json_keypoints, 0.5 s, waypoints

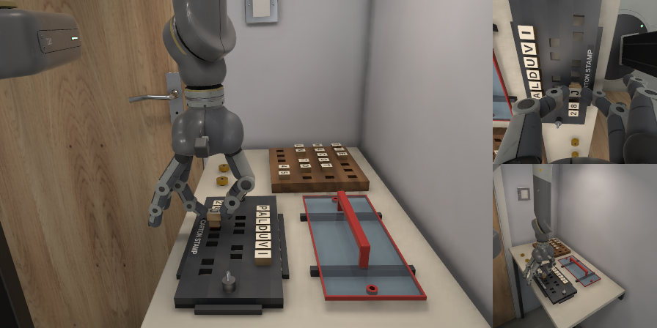R 370 -28 61, 0 0 -100, -98 20 0, 18, tips 0 -22 175, 30 95 176, 0 20 177, -30 95 177. Camera 347 -590 354, 13 92 -36, 99 -16 -4
{"arm": {"points": [369.9, -27.7, 181.4, 388.6, -31.5, 61.4, 351.3, -23.7, 61.4], "thumb": [0.0, -21.5, 174.9], "index": [30.3, 94.5, 176.4], "middle": [0.0, 19.8, 177.1], "ring": [-30.3, 94.9, 176.6]}}

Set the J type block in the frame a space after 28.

{"arm": {"points": [370.3, -27.9, 172.8, 381.9, -30.2, 52.8, 358.8, -25.4, 52.8], "thumb": [0.0, -8.7, 169.8], "index": [30.3, 94.4, 176.5], "middle": [0.0, -2.1, 168.0], "ring": [-30.3, 94.5, 176.8]}}
